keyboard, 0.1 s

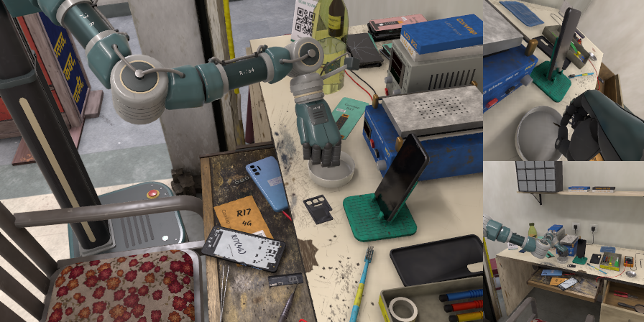R 114 669 702, 1 100 -1, 24 -1 -97, 0, tips 18 38 106, 19 52 108, 7 43 68, -10 40 61, -21 39 56. Camera 772, -6 68 73, 100 9 0

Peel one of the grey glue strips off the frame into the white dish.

> d2 f9 w2
